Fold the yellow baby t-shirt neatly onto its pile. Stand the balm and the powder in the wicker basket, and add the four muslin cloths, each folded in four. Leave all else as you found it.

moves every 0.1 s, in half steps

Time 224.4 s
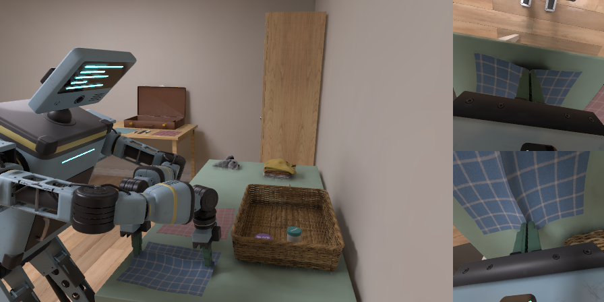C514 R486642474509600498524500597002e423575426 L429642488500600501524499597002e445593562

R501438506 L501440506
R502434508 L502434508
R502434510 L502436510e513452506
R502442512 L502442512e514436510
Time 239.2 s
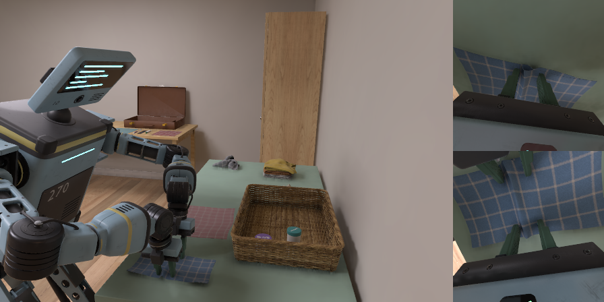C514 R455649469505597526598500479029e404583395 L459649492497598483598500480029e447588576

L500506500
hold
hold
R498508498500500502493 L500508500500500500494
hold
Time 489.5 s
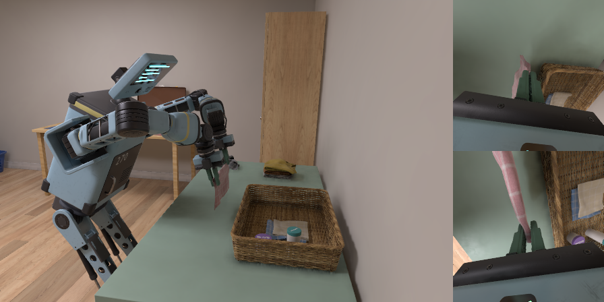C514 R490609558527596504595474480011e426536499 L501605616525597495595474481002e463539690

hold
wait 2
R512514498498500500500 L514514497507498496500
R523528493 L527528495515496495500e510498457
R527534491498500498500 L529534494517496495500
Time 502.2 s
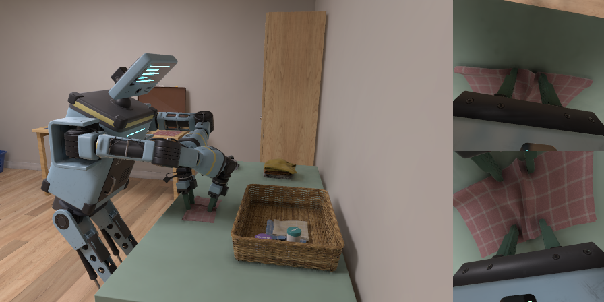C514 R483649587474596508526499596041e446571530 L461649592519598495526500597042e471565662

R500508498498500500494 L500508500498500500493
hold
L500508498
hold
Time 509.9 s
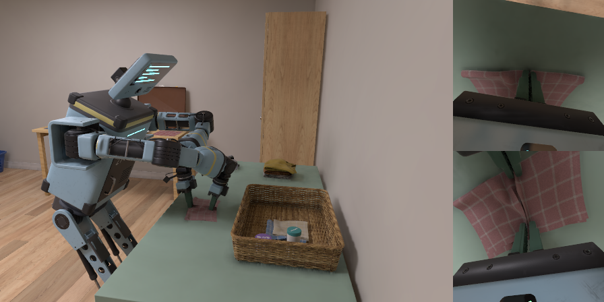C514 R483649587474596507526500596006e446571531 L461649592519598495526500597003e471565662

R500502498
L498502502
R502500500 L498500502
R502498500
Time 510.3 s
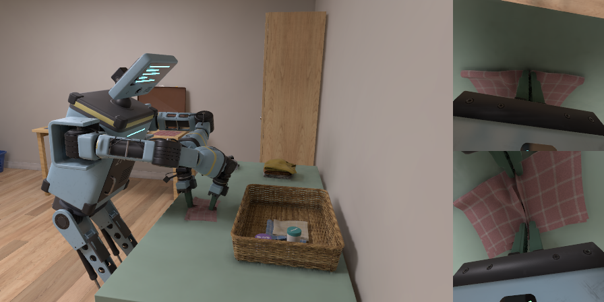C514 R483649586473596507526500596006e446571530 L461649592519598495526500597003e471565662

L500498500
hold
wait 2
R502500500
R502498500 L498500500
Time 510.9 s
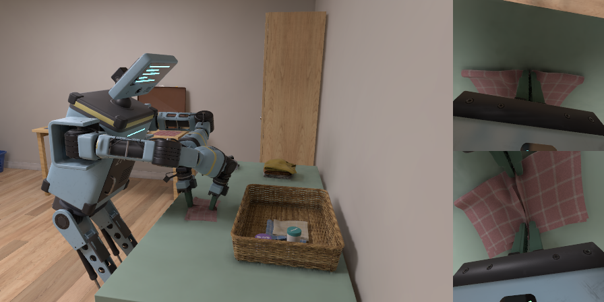C514 R484648586473596507526500596006e446571530 L461649592519598495526500597003e471565662

L498498500
R500498500
R500498500 L498498500
R502498500
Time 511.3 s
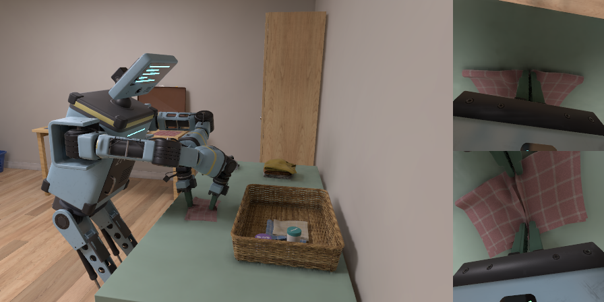C514 R484648586473596507526500596006e446571530 L461648592519598495526500597003e471565662

hold
L500500500
hold
hold
R500500500 L500496498500500502510
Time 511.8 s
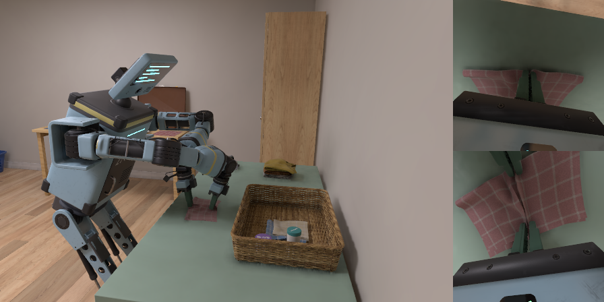C514 R484648586473596507526500596006e446571530 L461648592519598495526500597003e471564662

L500494498500500502507
L499494496
L499496496500500500506
L499498494
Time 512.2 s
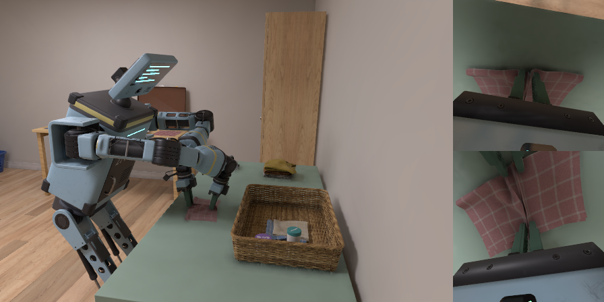C514 R484648586474596507526500596006e446571530 L461647591518598495526500597015e471564662

L498500492500500498506
L498500492
L499500494
L500502498
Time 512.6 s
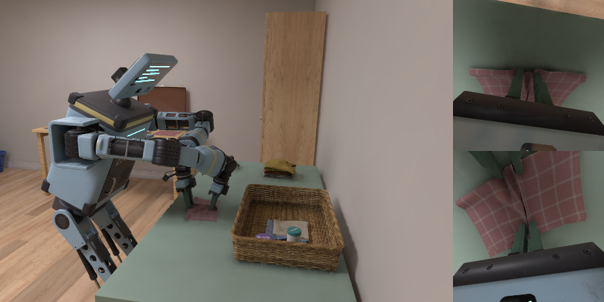C514 R484648586474596507526500596006e446571530 L460647590519598495526500597021e471564660

L500506500
L500510500
L500510500
hold
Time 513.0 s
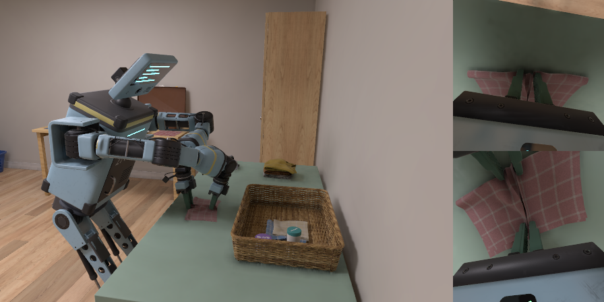C514 R484648586474596507526500596006e446571530 L460649590519598495526500597021e471565660

L500502500
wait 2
L500502500
L500506500
L500508500
L500506500
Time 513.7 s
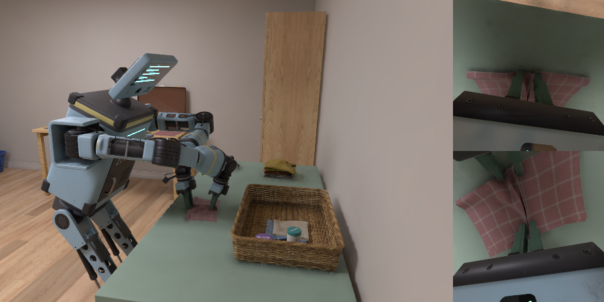C514 R484648586474596507526500596006e446571530 L460649590519598495526500597021e471566660

L500508500
hold
L500508502498500502492
L501506504
L503506506500500500490
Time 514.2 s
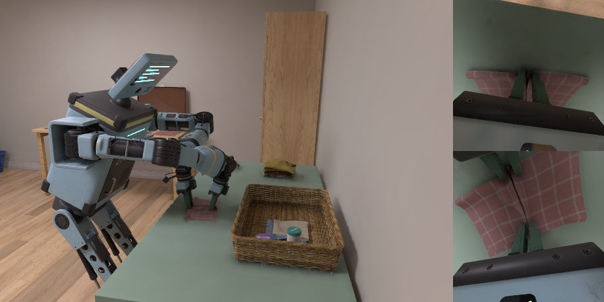C514 R484648586473596507526500596006e446571530 L461649590518598495526500597011e471566661

hold
L501506506500500500496
hold
L502508508
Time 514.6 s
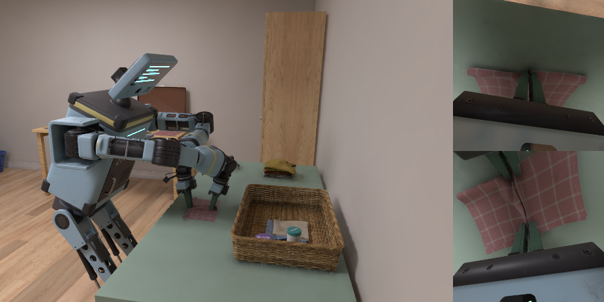C514 R484648586474596507526500596006e446571530 L461649591518598495526501597005e471566661

L504508507
hold
L501506506
hold
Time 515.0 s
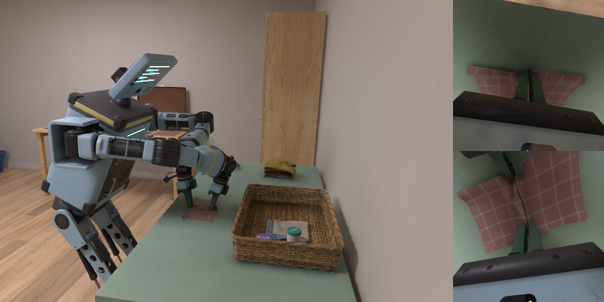C514 R484648586474596507526500596006e446571530 L461649592518598494526501597005e471566662

L501508504
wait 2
R500502500500500500507 L502506502
hold
L500504502
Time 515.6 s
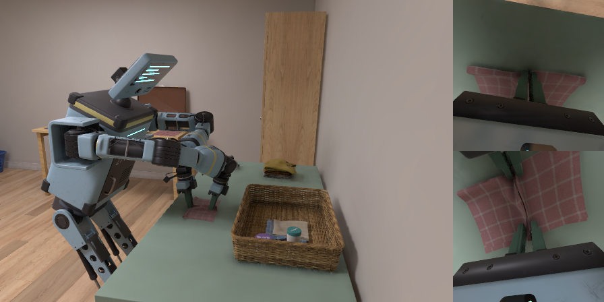C514 R484648586474596507526500596013e446571530 L461649592518598495526501597005e471566662

R500500500500500500487
L500502502
L500500502
hold
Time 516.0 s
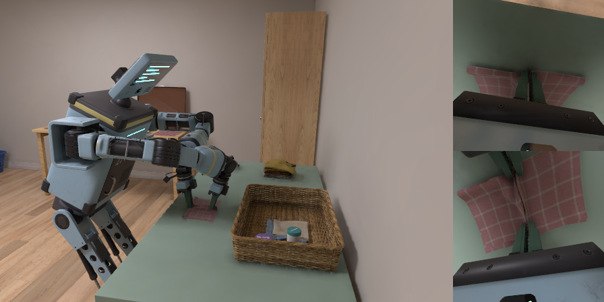C514 R484648586474596507526500596004e446571530 L461649592518598495526500597005e471566662

L500498502
hold
hold
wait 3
L500500500500500500507
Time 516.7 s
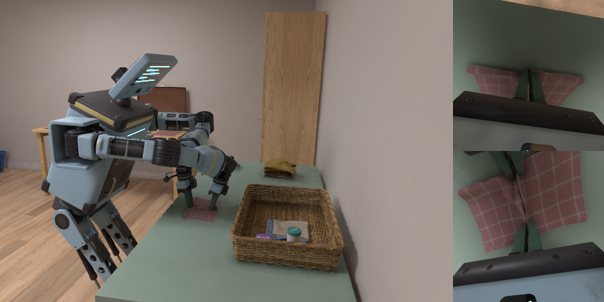C514 R484648586474596507526500596004e446571530 L461649592518598495526500597005e471566663

hold
hold
hold
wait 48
L500500500500500500494
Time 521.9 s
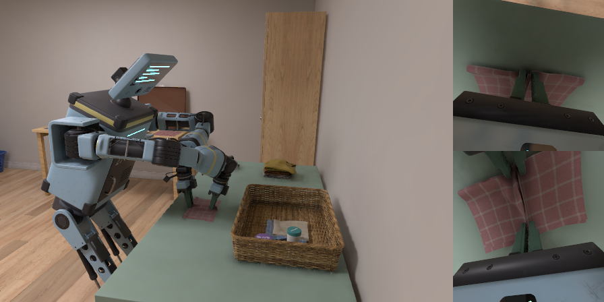C514 R484648586474596507526500596004e446571530 L461649592518598495526500597011e471566663

L500500500500500500494
hold
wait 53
R500496500 L500494500
R500488500500498500500 L500486500
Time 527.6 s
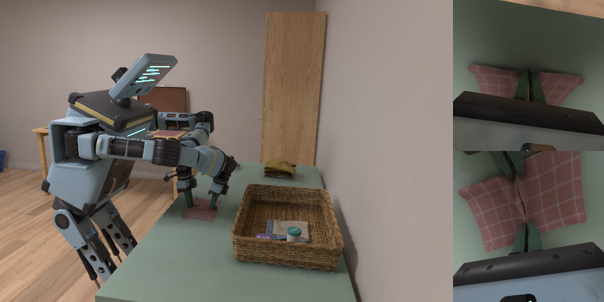C514 R484647586474596507526500596004e446571530 L461648592518598495526500597005e471565663

R500480500 L500480500
R500476500500498500500 L500476500
R500474500500498500500 L500470500500498500500
R500468500500498500500 L500466500
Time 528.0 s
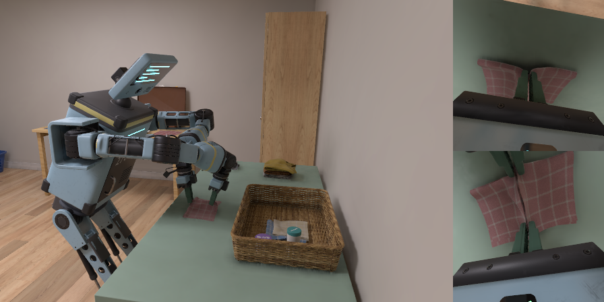C514 R484642586474596507525500597004e446568530 L461642592519598495525500597005e471562664

R500460500 L500460500
R500452500 L502452500500502500500e497466505
R500442500500502500500 L502442500
R500436500 L500436500
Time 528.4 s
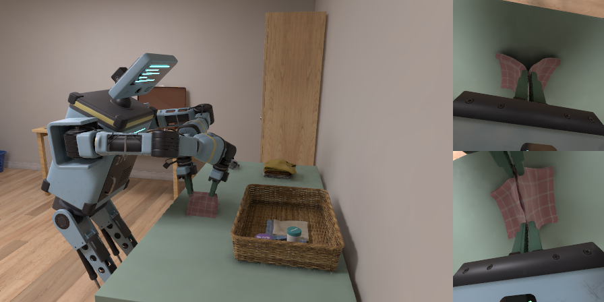C514 R484631586474596507525500597004e445562528 L461631592518598494526501597005e470556665

R500438500 L500440502502502500500
R500444500500504500500 L500446502502504500500
R500454498500514500500 L502454502502514498500
R501462496500524498500 L504464501500524498500
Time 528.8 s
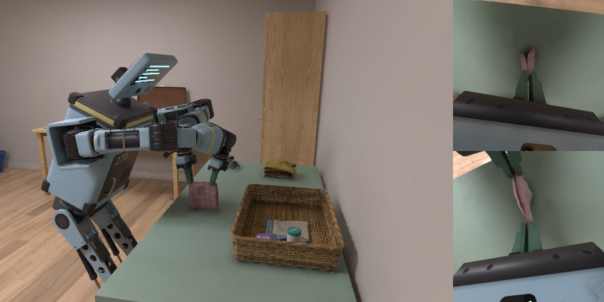C514 R483619586475596509532500595004e444556526 L461620592519598494533499594005e469549667

R500470492501528496500e491472475 L509468504499528496500e494478520
R500472492501530496500 L511472506501528496500
R502474487501530496500 L512474508501530496500
R501474485501530496500 L516476507501530496500
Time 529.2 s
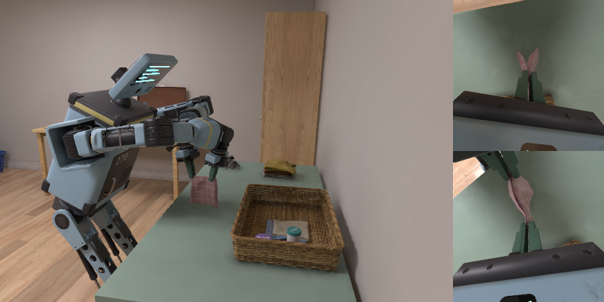C514 R484613584481597514552498586004e442551521 L464614594520597490552498585005e468546672

R501476484501530496500 L518476509499530496500
R501478484501530496500 L518478509499528496500
R501480484500530498500 L518478509501528496500
R501478484500528498500 L520478506501530496500
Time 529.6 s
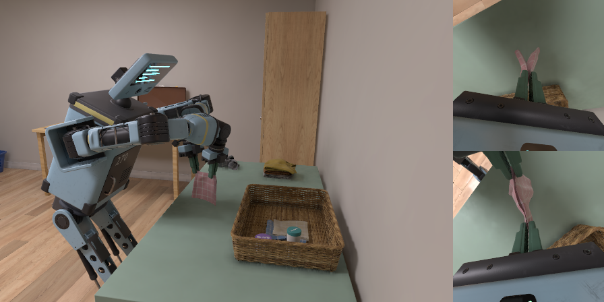C514 R484609580486597518569496572004e439547514 L467609596520597486570496572005e468545678

R501478485501528496500 L520478506501530496500
R502478487501530496500 L518480507501530496500
R500478490501532496500 L517480503501530496500e495492515
R500480492503532495500 L519478502503530495500e494488513
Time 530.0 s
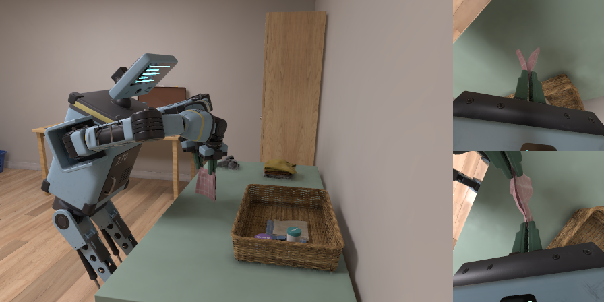C514 R484604578494598521584493555004e436543509 L471604597520596482584493554005e467544682

R501478494503530493500e482476481 L519478502503530495500
R499480494503530495500e480474481 L518478500503532493500
R499476494505532493500e478472480 L520478500503532493500
R496484493505532495500e480478482 L520484500505532495500
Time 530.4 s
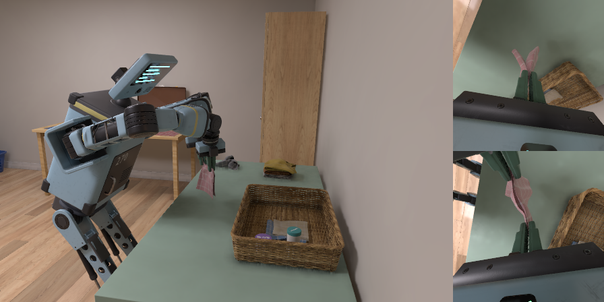C514 R484600576504597525593488534004e432538505 L476600597519596480594488533005e466542684

R498478492503532495500e480478483 L522478500505530495500
R499480494503532495500e481476487 L520478500503530495500
R497482494503532495500e481480485 L522482500503532493500
R497480496503532495500e479478486 L524482499503532493500
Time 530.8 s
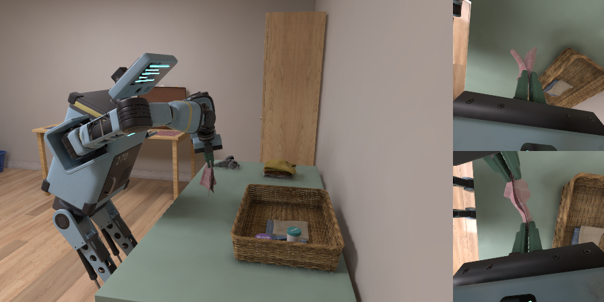C514 R483595575513596525598484510004e427533502 L480596597518596479598483510005e466542685

R495482497503530493500e482478491 L524482497503532495500
R495480495505530493500e480476492 L524482497503532495500
R495480495505532495500e480476494 L524482497505532493500
R495484497503530495500e484476499 L524484495505528493500
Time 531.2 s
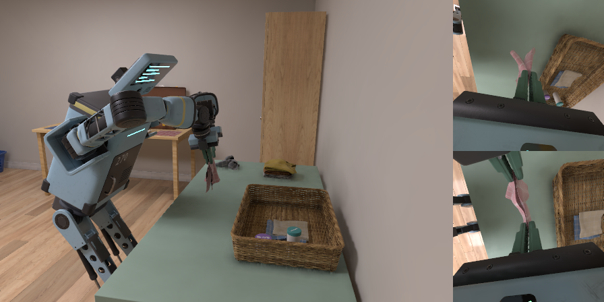C514 R482591574523594524597480487004e423528500 L485592596517596478597480486005e466542685

R498490498502518498500 L516488497501518496500
hold
R500500500500502500500 L500500502500500500500
hold
